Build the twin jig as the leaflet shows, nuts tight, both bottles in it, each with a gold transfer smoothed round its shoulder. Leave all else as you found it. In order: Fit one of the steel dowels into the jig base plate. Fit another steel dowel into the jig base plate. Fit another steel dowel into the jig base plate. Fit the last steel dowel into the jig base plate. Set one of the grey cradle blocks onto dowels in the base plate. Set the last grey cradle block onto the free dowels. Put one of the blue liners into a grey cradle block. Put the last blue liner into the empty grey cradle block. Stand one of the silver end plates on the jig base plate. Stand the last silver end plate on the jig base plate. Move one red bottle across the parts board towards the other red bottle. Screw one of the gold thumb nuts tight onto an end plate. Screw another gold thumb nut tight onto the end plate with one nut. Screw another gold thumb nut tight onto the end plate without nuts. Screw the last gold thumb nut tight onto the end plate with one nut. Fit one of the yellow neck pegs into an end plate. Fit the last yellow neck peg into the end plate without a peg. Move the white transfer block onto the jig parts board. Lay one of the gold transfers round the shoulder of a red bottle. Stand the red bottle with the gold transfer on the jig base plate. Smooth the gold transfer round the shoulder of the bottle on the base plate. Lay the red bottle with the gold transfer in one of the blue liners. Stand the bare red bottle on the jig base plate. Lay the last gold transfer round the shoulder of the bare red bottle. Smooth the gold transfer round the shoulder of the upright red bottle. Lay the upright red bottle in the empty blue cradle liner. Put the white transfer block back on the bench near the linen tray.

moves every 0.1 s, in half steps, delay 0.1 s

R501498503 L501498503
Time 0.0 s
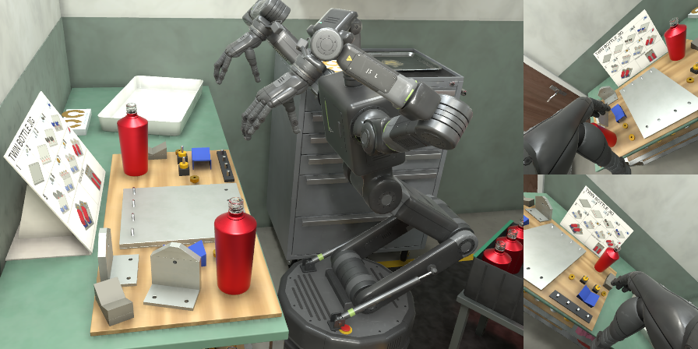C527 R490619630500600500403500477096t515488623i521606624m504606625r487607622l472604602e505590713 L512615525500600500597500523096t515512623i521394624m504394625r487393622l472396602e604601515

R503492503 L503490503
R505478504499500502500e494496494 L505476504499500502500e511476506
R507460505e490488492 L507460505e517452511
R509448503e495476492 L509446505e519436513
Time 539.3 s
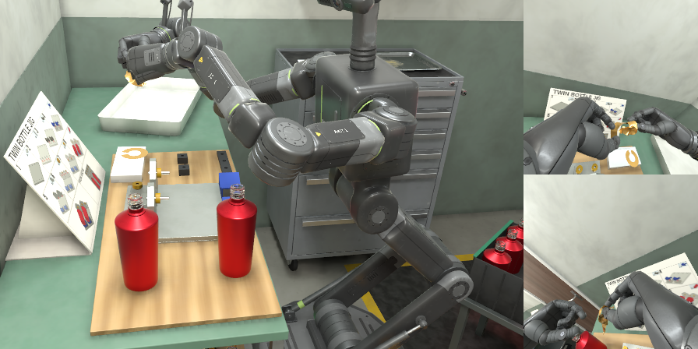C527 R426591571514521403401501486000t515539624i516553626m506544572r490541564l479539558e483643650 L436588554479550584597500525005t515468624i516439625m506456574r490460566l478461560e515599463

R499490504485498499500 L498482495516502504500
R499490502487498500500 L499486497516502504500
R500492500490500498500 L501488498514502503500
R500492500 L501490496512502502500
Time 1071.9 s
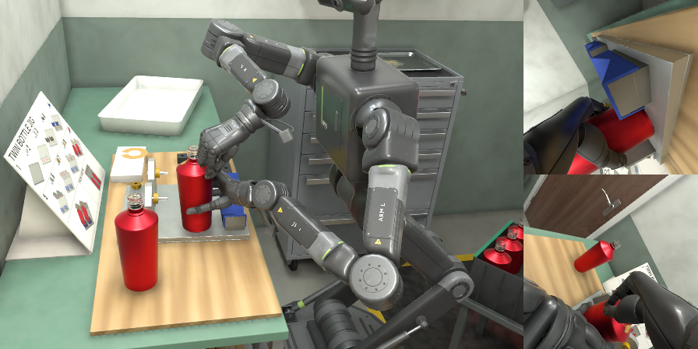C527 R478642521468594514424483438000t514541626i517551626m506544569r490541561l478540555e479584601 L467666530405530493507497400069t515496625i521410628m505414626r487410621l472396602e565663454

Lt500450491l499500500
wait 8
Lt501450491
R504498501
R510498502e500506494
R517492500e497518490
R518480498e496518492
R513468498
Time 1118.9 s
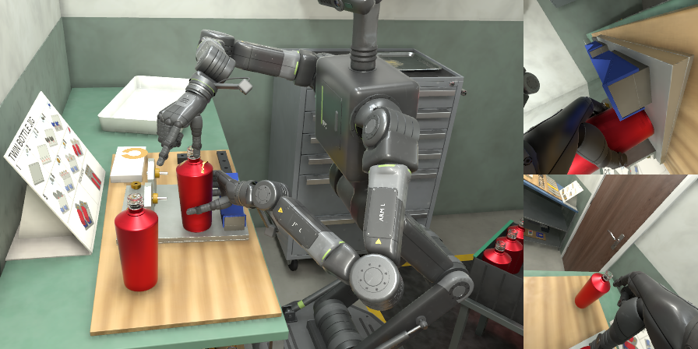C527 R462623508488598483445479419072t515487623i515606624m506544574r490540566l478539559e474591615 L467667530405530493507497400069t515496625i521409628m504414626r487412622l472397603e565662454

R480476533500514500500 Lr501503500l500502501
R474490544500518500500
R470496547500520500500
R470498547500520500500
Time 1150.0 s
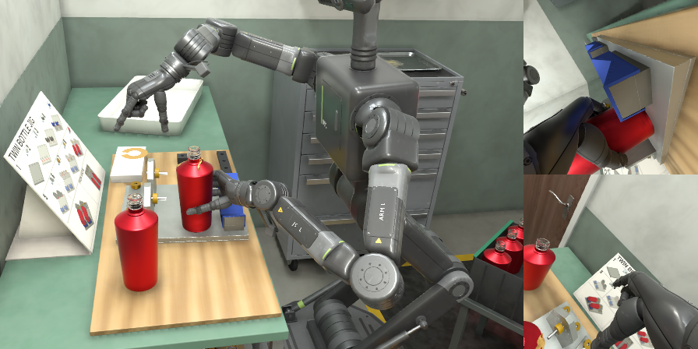C527 R436622538482598490416480450072t515488623i515606624m506544574r490540566l478539559e475589634 L467666530405530493507497400070t516497625i521410628m504414626r488410622l472400605e565662454

R519494482500492500500 Li499525501r500503500l499501500
R529490466499486502500 Li499529500r500497500l499506503
R535490457499484502500
R536492460500484500500 Li499528500r500501500
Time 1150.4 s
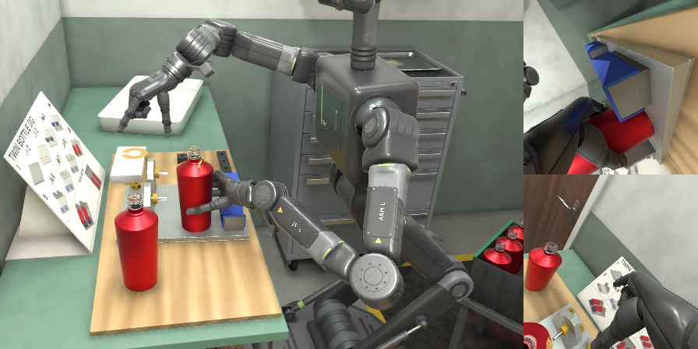C527 R440621533483598489420479444072t515488623i515606624m506544574r490540566l478539559e474589630 L467667530405530493507497400070t515497625i521409628m504414626r488411622l472402606e565662454

R533498461500484500500 Li500523500r500508500l501500500
R525508471500488500500
R516522485500494500500e498506493 Lr500497500l501502501
R508530496
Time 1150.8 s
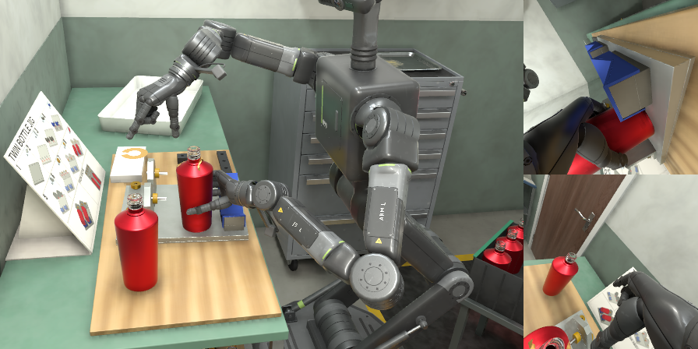C527 R446622525484598487426480436072t515488623i515606624m506544574r490540566l478539559e474590626 L467666530405530493507497400070t516497625i521411628m504415626r488414622l472400605e565662454

R504532501498498499500
R503530503 Lr500506500l500503501
R503528503
R504522501 Lr500502500
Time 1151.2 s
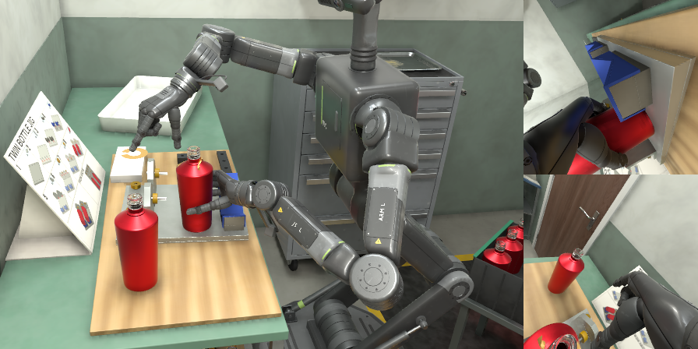C527 R447629525484598487426479436072t515488623i515606624m506544574r490540566l478539559e473593626 L467666530405530493507497400070t516497625i521411628m504415626r488413622l471400605e565663454

R502518501 Lr500496500l501504502
R501516503
R501516503 Lr500500499
R503512503 Lr500507500l501502501
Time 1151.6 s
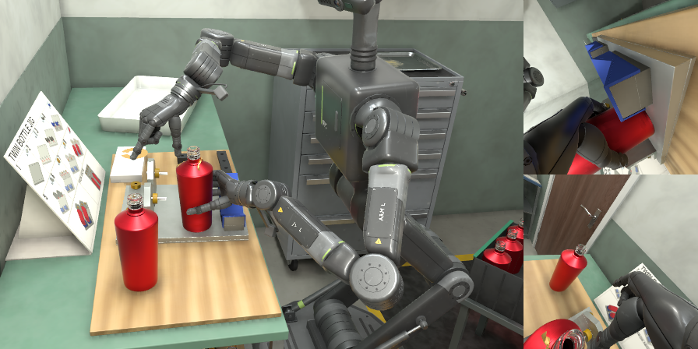C527 R447633524484598487426479436072t515488623i515606624m506544574r490540566l478539559e473596627 L467666530405530493507497400070t516497625i521411628m504415626r487410622l472401605e565663454

hold
R501500503 Lr500497500
hold
hold
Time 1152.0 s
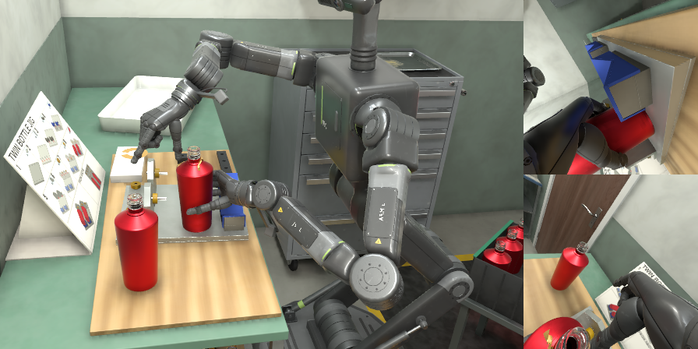C527 R447635524484598487426479436072t515488623i515606624m506544574r490540566l478539559e473596627 L467666530405530493507497400069t516497625i521411628m504415626r487412622l472400605e565663454

Lr500505500l500502501
R501502503 Lr500508500
R501510503 Lr500503500
R501516503 Li499522500r500496500
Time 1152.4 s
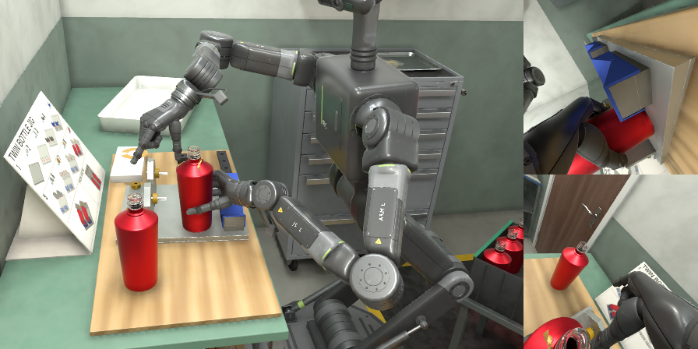C527 R447635524484598487426479436072t515488623i515606624m506544574r490540566l478539559e473597627 L467666530405530493507497400070t516497625i521411628m504415626r487413622l472400605e565663454

R504512501
Lr500499500
R506502500t502500500 Lr501508500
R507500498
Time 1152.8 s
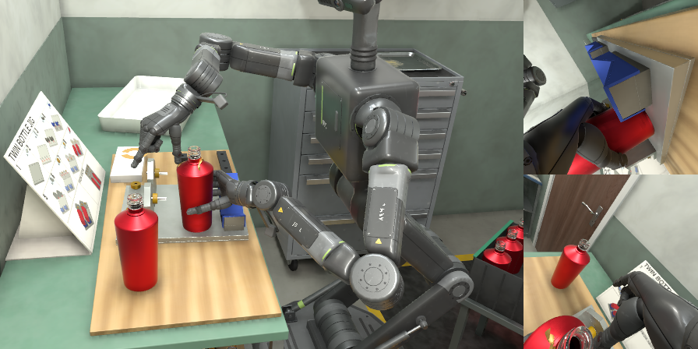C527 R447637524484598487426480436072t513488623i515606624m506544574r490540566l478539559e473598626 L467667530405530493507497400069t515497625i521411628m504414626r487411622l472400604e565663454

R509498499t504500500 Lr500499500
R509496499e501490496 Lr500496500
R509494499t506499500
R510494497 Lr500504500
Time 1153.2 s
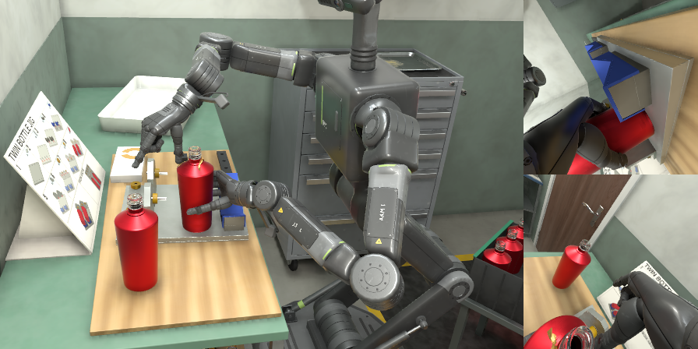C527 R448637524484598487426480435071t512489623i515606624m506544574r490540566l478539559e473596626 L467667530405530493507497400069t516497625i521411628m504414626r488411622l472400604e565663454

R510496497t506498500 Lr500508500
R510496497t506498500
R510496497t507498500 Lr500496500l500503502
R509496499
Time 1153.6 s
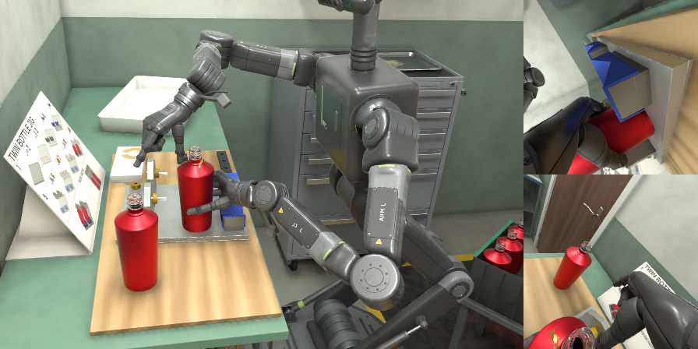C527 R449636523484598487427480435072t513488623i515606624m506544574r490540566l478539559e473596625 L467667530405530493507497400069t516497625i521411628m504415626r488414622l472400605e565663454

R509496499t507498499
R509498499 Lr500507500l499501500
Rt507499499
R506502500t507499500 Lr500505500l498499499
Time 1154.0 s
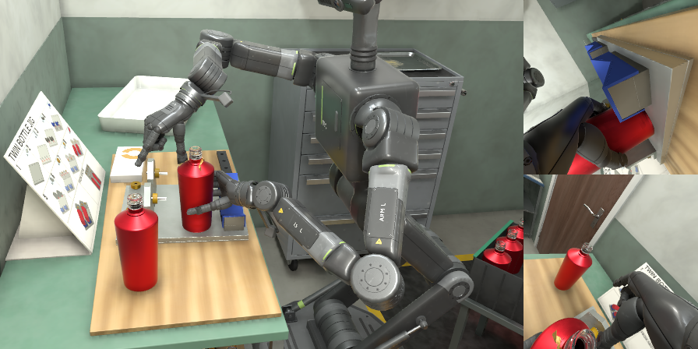C527 R450635523484598487427480435073t515487622i515606624m506544574r490540566l478539559e473596625 L467667530405530493507497400069t515497625i521410628m504414626r488413622l473401605e566663454

Lm501522494r500496500l499507504
hold
Rt508500500 Lr500499500
Rt509499500 Li499521501m501520495r500507499l501503501
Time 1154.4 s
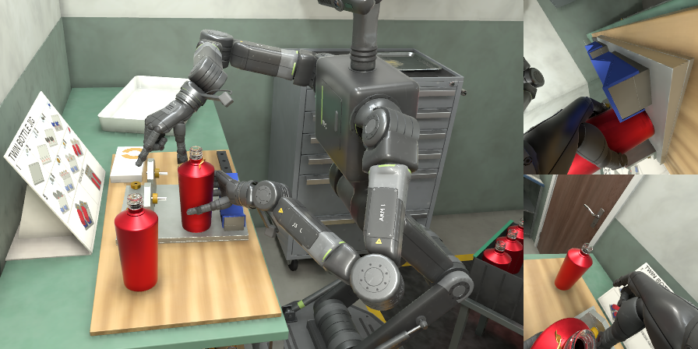C527 R450635523485598487427480435072t516488623i515606624m506544574r490540566l478539559e473595625 L467666530405529493507497400069t516498625i521411628m504415626r487410622l471401605e565663454

Ll502503501
Rt506499499 Lr500498500
Rt504499499 Li499526500r500495500
Rt503499499
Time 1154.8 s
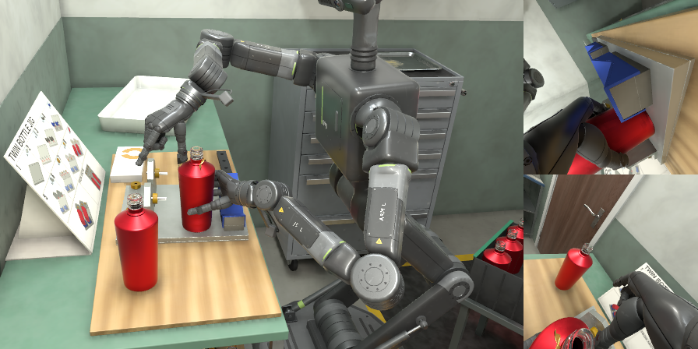C527 R450635523485598487427480435072t516488623i515606624m506544574r490540566l478539559e473595625 L467666530405529493507497400071t517498625i521408628m504415626r487413622l471401605e565663454

R502502501t503499499 Lt496448491i499525500r500503500
R502498501t501499499 Li499522500r500508500
R499494502t499498499 Lt495448491r500505500
R499488504t498499499 Lr500496500l502504502
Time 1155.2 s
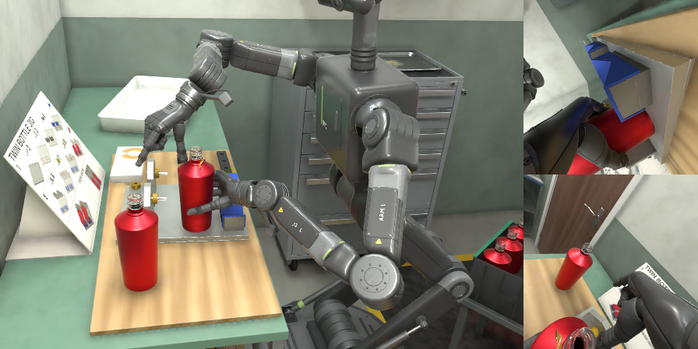C527 R450635523485598487426480435072t516488622i515606624m506544574r490540566l478539559e473595625 L467666530405529493507497400070t517498625i521411628m504415626r487414622l471401605e565663454

R498488506t501499500
Rt501500501
R501496503t500500501 Lr500505500l501502501
Rt500500501 Lr501508500
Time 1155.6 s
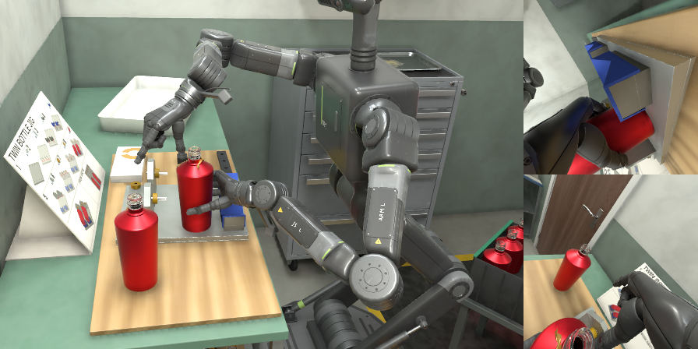C527 R450634523484598487426480436073t516487622i515606624m506544574r490540566l478539559e473595625 L467666530405530493507497400070t516497625i521410628m504415626r487410622l472401605e565663454

Lr500503500
Lm501521495r500496500
R501488503
R501478504t499500500
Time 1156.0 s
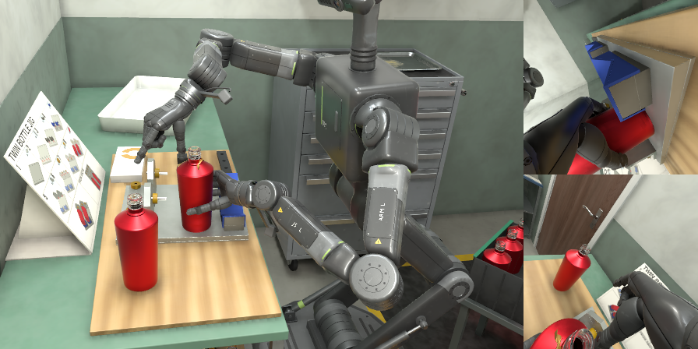C527 R449634523484598487426479436073t516487623i515606624m506544574r490540566l478539559e473595625 L467667530405530493507497400070t516497625i521410628m504415626r487412622l472400605e565663454

R499462504 Lr500508500l501502501
R499450504
R497446508500502500500 Lr500501500
R492450516500504500500 Lr500496500l500503501
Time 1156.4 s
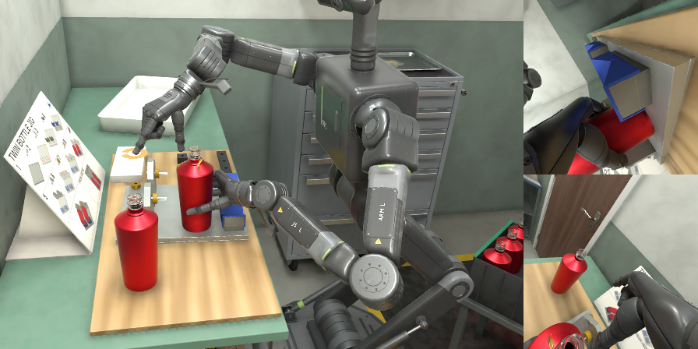C527 R449626523484598487426479436073t515487623i515606624m506544574r490540566l478539559e474591625 L467667530405530493507497400070t516497625i521410628m504415626r487414622l472400605e565663454

R481464529500508500500
R469484540500512500500e503486522 Lr500501500l500501500
R464496546500516500500 Lr501507500l499503502
R463498548500516500500 Lm501522494l499507503
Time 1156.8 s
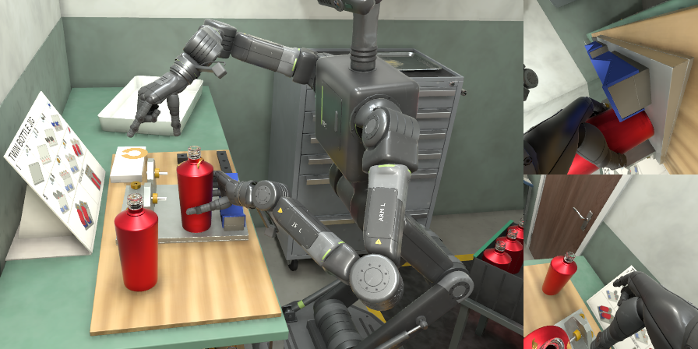C527 R443620530484598488422480441073t515487623i515606624m506544574r490540566l478539559e475588630 L467667530405530493507497400070t513497625i521410628m504414626r487412622l473401605e565662454

R467500543500514500500 Lr500499500l499508504
R471500538500512500500 Lr500496500l500499500
R482498527499508502500 Lr500497500l501504502
Lt498449491r500506500l501502501
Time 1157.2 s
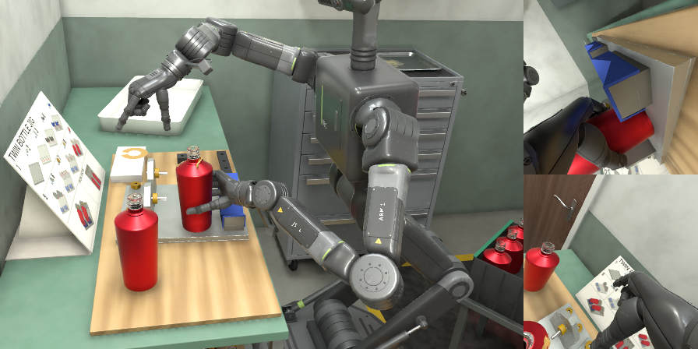C527 R437620538483598489416480449073t515487623i515606624m506544574r490540566l478539559e475589635 L467666530405530493507497400070t515497625i521410628m505414626r488411622l471400605e565662454

hold
R502498501
R502498501 Lr500496499
R511496487500496500500
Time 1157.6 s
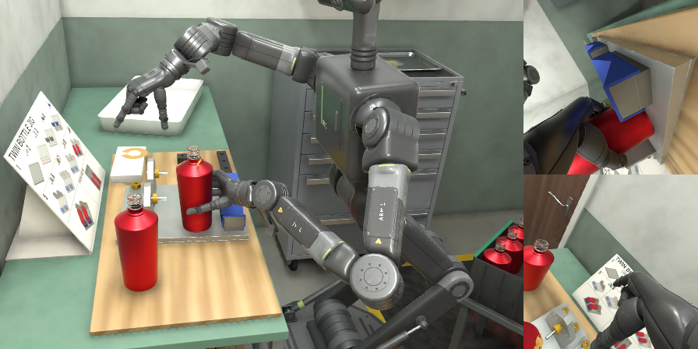C527 R436620538482598489416479449073t515487623i515606624m506544574r490540566l478539559e475589635 L467666530405530493507497400070t515497625i521410628m505415626r487413622l472400605e565662454

R520496469500490500500 Lr500498500
R527496455500486500500 Lr500505500
R531496450500486500500 Lr500508500
R534496448500484500500e499492461 Lr500502500
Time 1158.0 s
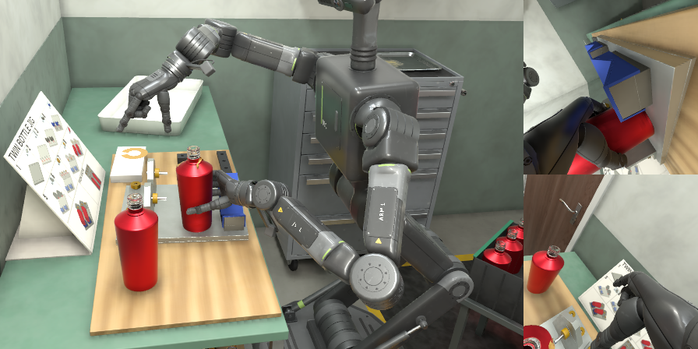C527 R441620530483598488421479442073t515487623i515606624m506544574r490540566l478539559e474589628 L467666530405530493507497400070t515497625i521410628m505415626r487413622l472400605e565662454

R530498451500486500500 Lt499449491r500497500
R523508466500490500500
R515524482500494500500 Lr500499500
R506534494 Lr500506500
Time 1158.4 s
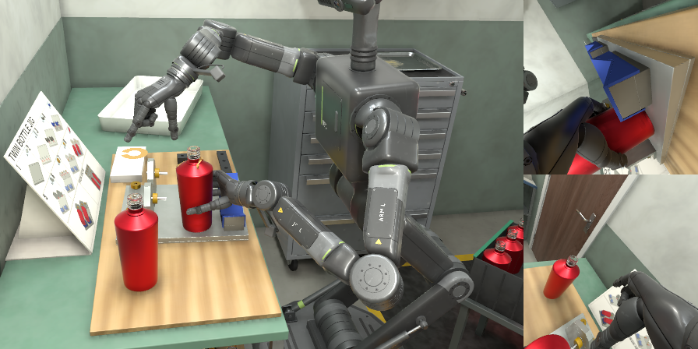C527 R446622522484598488426480436073t515487623i515606624m506544574r490540566l478539559e474589623 L467666530405530493507497400070t515497625i521410628m505414626r487411622l472400605e565663454

R504536499
R503532503 Lr500499500
R505528504
R503522503
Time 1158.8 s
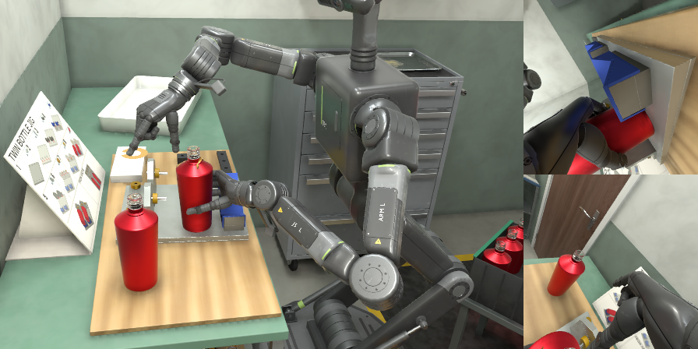C527 R446630521484598487426480436073t515487623i515606624m506544574r490540566l478539559e473593623 L467666530405530493507497400070t515497625i521410628m505414626r487412622l472400605e565663454

R503518503 Lr500502500l501503501
R501516503
R502516501 Ll500501500
R502510501 Lm500522494r501500500l499500500
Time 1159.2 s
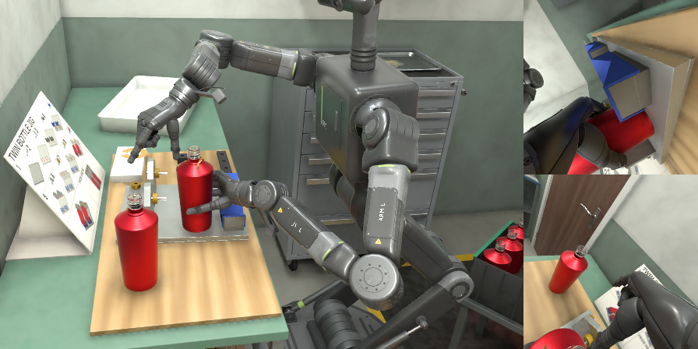C527 R446634521484598487426480436073t515487623i515606624m506544574r490540566l478539559e473596623 L467667530405530493507497400069t515497625i521410628m505414626r487412622l473402605e565663454

R503502503 Lt500449491l500506503
hold
Lr500503500l500507503
R501498503 Ll500501500
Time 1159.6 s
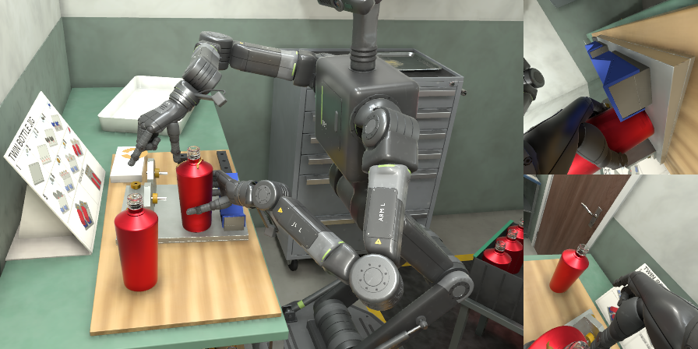C527 R446634521484598487426480436073t515487623i515606624m506544574r490540566l478539559e473596623 L467666530405530493507497400070t516497625i520410628m504414626r488412622l472403606e565663454

R501500503 Li500523500r499500500
R501508503 Lr500498500l501503502
R501512503e500502500
R501510503e500500500 Lr500503500l500505502
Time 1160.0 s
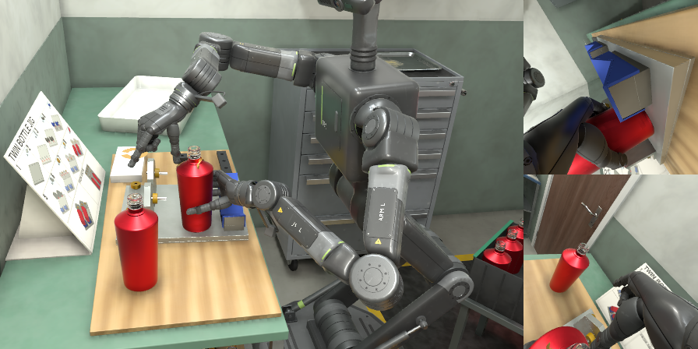C527 R446636521484598487426480436073t515487623i515606624m506544574r490540566l478539559e473597623 L467666530405530493507497400069t515497625i521410628m504414626r488411622l472403606e565662454

R502504505 Lr500506500
R503502510t501500500 Lr500503500l499503502
R504500512 Lr500497500
R505500515
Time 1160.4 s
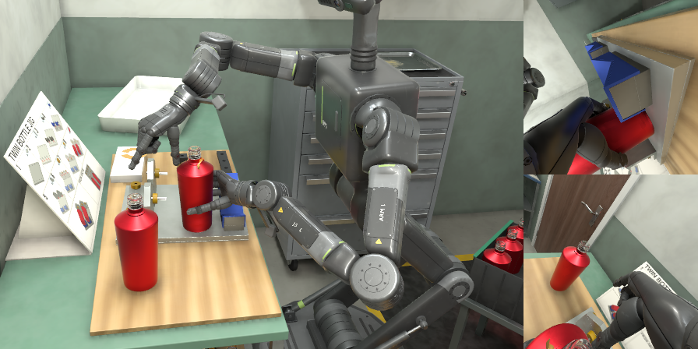C527 R446637523484598487426480436071t514489623i515606624m506544574r490540566l478539559e473597624 L467666530405530493507497400069t516497625i521411628m504414626r488412622l472402606e565663454

R509500516 Lr500499500l500499499
R509500516t502497499 Li499522501r500507500
R510500514 Ll499498499
R512500515t501494498 Li499525500r500501500l499507504
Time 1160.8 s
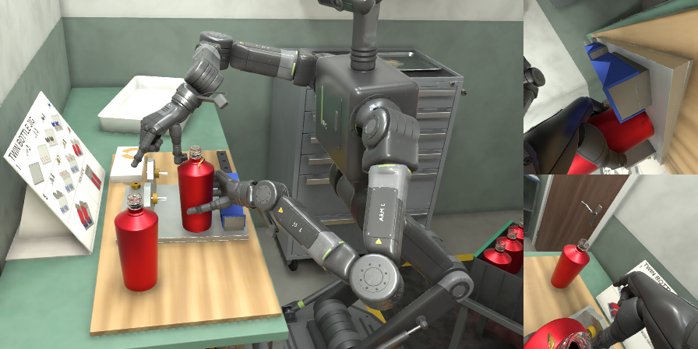C527 R448637525484598487426480436067t516493624i515606624m506544574r490540566l478539559e473597627 L467667530405530493506497400071t514496625i521408628m504414626r488413622l473400604e565663454

R512500513 Li499528500r500497500
R513500511t500492497 Lt501449491i499526500l499498499
R514498509 Li499523501m501521495r500502500l499499500
R514498507t502492497 Lr500507500l499499500
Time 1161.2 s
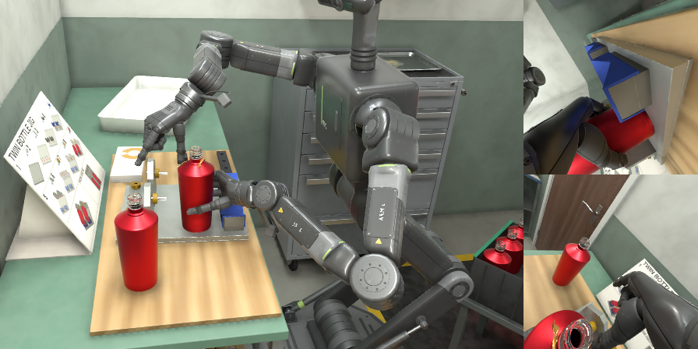C527 R450637527485598488426480436073t513487622i515606624m506544574r490540566l478539559e473597629 L467667530405530493507497400070t516497625i522408628m504414626r488411622l472398604e565663454

R515494505t504496499 Lt500450491i498526500r500507500
R514494503t504499499 Li498529500r500497500l500503501
R514494503t503502500 Lt500449491l500501501
R515494501t503504501 Li499524500r500498500l500499500
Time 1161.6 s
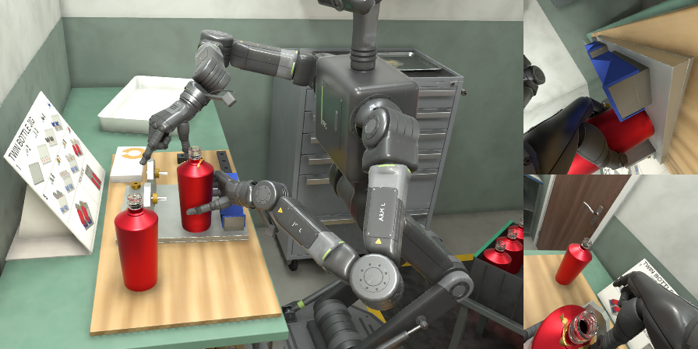C527 R452637528484598487426480436077t516483620i515606624m506544574r490540566l478539559e473596629 L467667530405530493507497400070t516497625i521410628m504414626r487411622l472400604e565663454

R515492501 Lr500507500l499498499
R515494501t498504501 Ll500501501
R515496501t502502501 Lr500501500l500504502
R515496499t499502501 Lr500496499
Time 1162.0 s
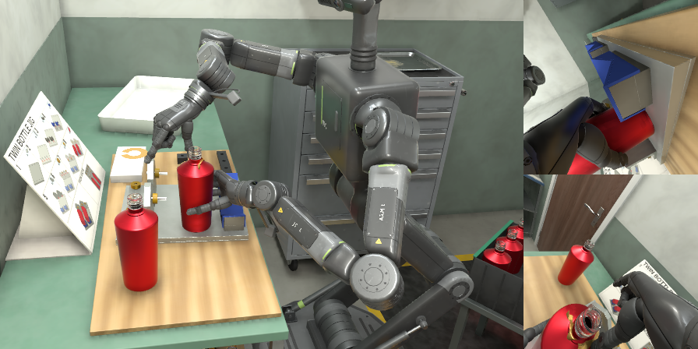C527 R455636527484598487426480436072t513488622i515606624m506544574r490540566l478539559e473596629 L467666530405530493507497400069t516497625i521410628m504414626r487413622l472399604e565663454

R515496499t504501501 Ll500501501
R515498499 Lr500501500
R513498498t502501500 Lr500505500
R514498497t506501500 Lt498449491i499523501l500504502
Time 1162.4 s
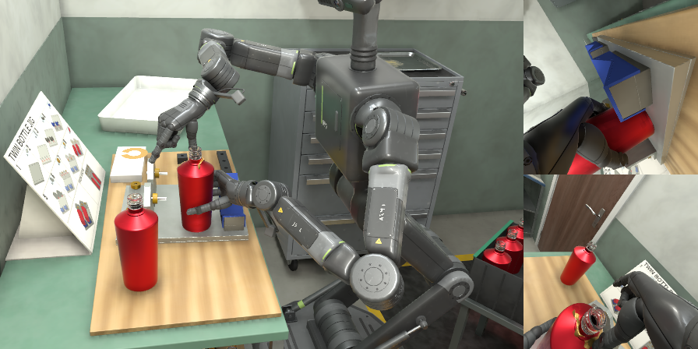C527 R457635527484598487426480436072t512488622i515606624m506544574r490540566l478539559e473595628 L467666530405530493507497400070t517497625i521410628m504414626r487413622l472399604e565662454

R514498497t503502500e501494492 Lr500498500
R512498496t505502501e501490496
R511498493t506502501e500496494 Li499527500l500503501
R512498491497500501500e500502489 Lr500502500
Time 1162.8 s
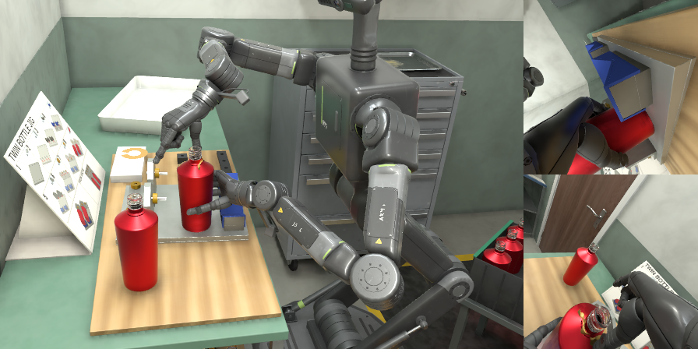C527 R460635526485598487426480436073t513487621i515606624m506544574r490540566l478539559e473594627 L467666530405530493507497400071t517497625i521408628m504415626r487411622l471401605e565662454

R511500493t505503501e500502489 Lr500505500l501503502
R512500491t502504501 Li500522501r500503500l501504502
R510502491t506504501 Li500522500r500497500l501503501
R509502488t506505502 Lt496449490i500525500l500501500
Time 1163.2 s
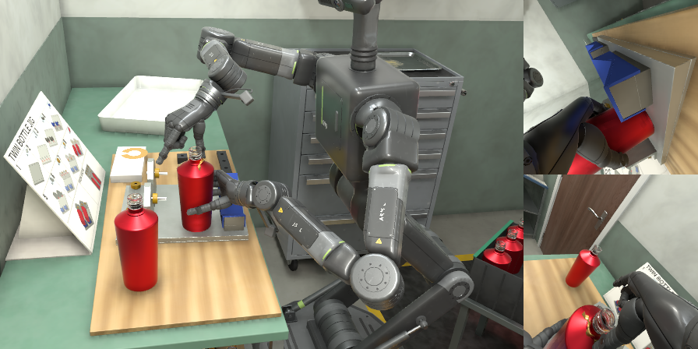C527 R462634524484598487426480436073t510487621i515606624m506544574r490540566l478539559e473594625 L467666530405530493507497400070t517497625i520409628m504415626r487413622l472402606e565662454

R507502488t506505502 Ll501502501
R504502489t501505502 Li500522500r501504500l501503501
R504500489t505505502 Lr501507500
R503500486t506506502 Lr500503500l501500500
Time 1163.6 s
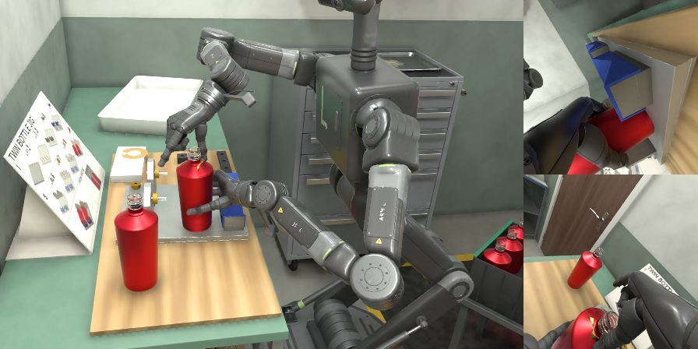C527 R463634522485598487426480435074t511486621i515606624m506544574r490540566l478539559e473594622 L467666530405530493507498400069t517497625i521410628m504415626r488413622l472404606e565662454

R500502487t503508502 Lt496449490i500523500m501522494r500497500l500503502
R498502489t501507502
R498500489t503507502 Lr500499500l500501500
R495500490t503507503 Lr500505500
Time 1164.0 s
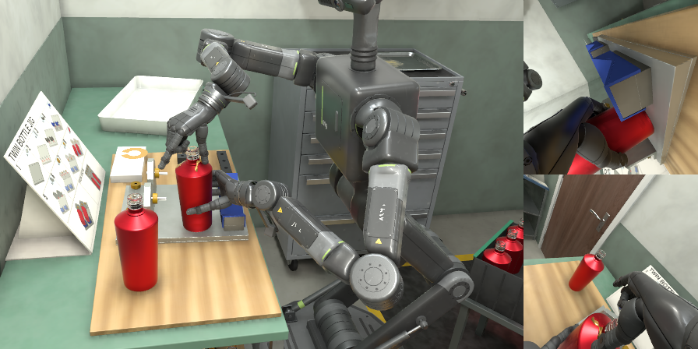C527 R463635518485598487426480436072t516488622i515606624m506544574r490540566l478539559e473594619 L467666530405530493507498400069t516497625i521410628m504414626r488411622l472403606e565662454

R493500491t499507502 Lr500506500l500498499
R493500491t498505501 Lr500502500l499506503
R493500491t499505501 Lt499450491r500499500
R492502493t500505501 Ll500498499
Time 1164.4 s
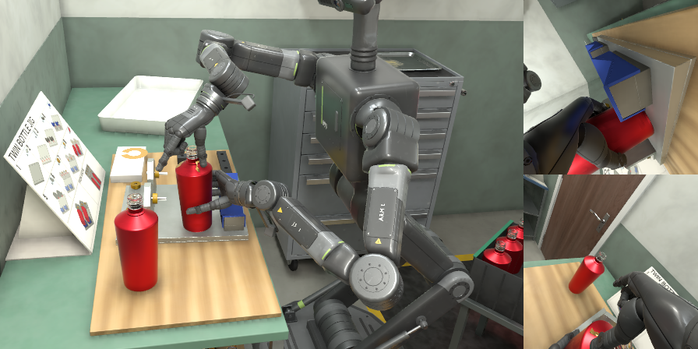C527 R462635516485598487426480436071t517489622i515606624m506544574r490540566l478539559e473594617 L467666530405530493507497400069t515497625i521410628m504414626r488412622l472402606e565662454

R492502493t501503501 Lr500501500l500499500
R494504494t497502500 Li499522501r500505500
R495504492t500503501
R495504492t497505501 Li499524500r500499500l500503501
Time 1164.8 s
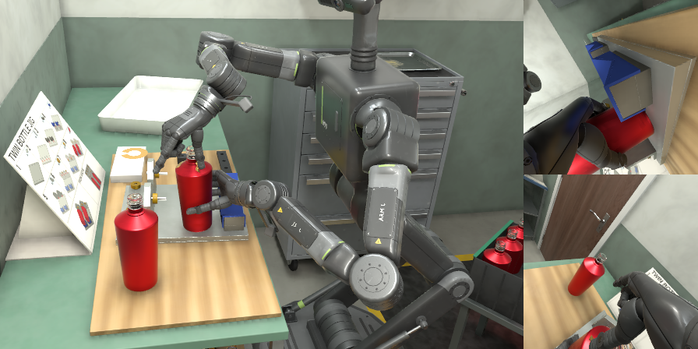C527 R461635514485598487426480436074t517486621i515606624m506544574r490540566l478539559e474595615 L467666530405530493507497400070t515497625i521408628m504414626r488413622l472400605e565662454

R495506492t501505502 Li500526500r500497500
R494508494
R494508494499500502500t501508503 Li500523501m501521495r500505500l501503501
R494508494 Lr500507500
